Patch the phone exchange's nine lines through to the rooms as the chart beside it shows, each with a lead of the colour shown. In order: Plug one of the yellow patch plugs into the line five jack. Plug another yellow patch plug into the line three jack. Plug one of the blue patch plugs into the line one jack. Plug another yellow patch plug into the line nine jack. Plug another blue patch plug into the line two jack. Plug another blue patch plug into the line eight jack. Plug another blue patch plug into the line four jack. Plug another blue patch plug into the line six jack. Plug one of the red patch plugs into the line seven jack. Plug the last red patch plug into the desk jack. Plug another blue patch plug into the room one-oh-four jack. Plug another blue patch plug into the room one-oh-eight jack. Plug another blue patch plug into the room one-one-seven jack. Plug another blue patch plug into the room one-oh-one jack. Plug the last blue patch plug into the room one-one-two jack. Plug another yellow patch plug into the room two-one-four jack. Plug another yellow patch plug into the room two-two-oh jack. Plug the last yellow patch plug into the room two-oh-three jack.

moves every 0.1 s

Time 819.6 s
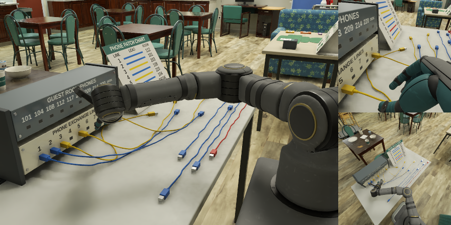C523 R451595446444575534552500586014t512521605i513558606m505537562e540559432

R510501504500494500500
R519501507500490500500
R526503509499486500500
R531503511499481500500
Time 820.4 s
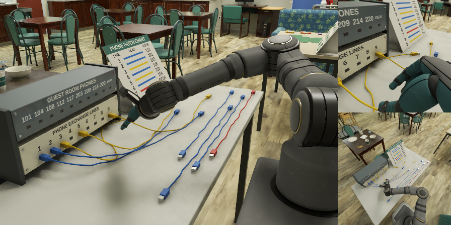C523 R469596451435575511516499599014t512521605i513558606m505537562e568543437

R539504513499475500500e569495490
R539504513499475500500e566493484
R539504513500475500500e559492480
R539503512500475500500
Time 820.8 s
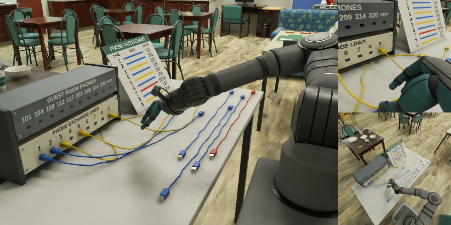C523 R482598455435575492487500599014t512521605i513558606m505537562e590541434

R538503512500475500500
R537504512499475500500
R537504513499475501500
R537504514499475501500
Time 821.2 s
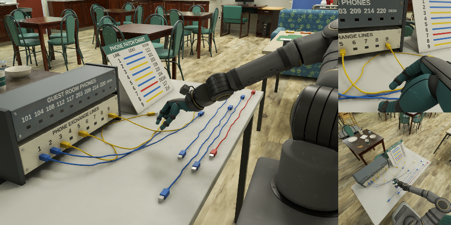C523 R495600458440575473460500592014t512521605i513558606m505537562e600531425

R537503514500476501500
R536503514500476501500
R536506513500475501500
R534512512499475500500
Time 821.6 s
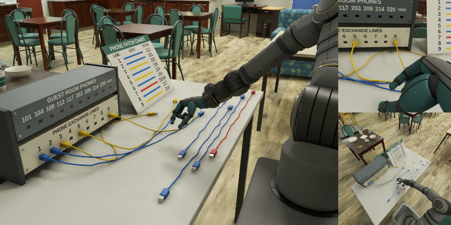C523 R507601462448574458436499577014t512521605i513558606m505537562e592517421

R530519510499475500500
R521523507499478499500
R513525504499480499500
R505522501500485499500
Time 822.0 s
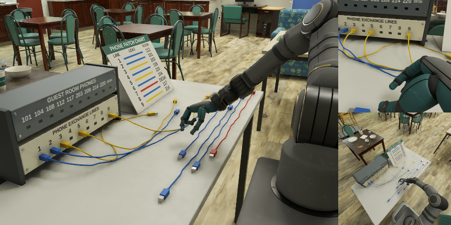C523 R514609464460574446419500559014t512521605i513558606m505537562e588523427

R501517500500489500500
R499510500500494500500
R499505500
hold
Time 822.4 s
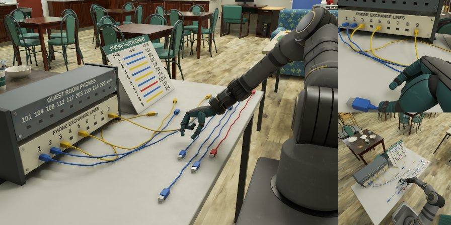C523 R515612464464574443415500553014t512521605i513558606m505537562e587527430

hold
hold
R497502494
R495505488
R492509481
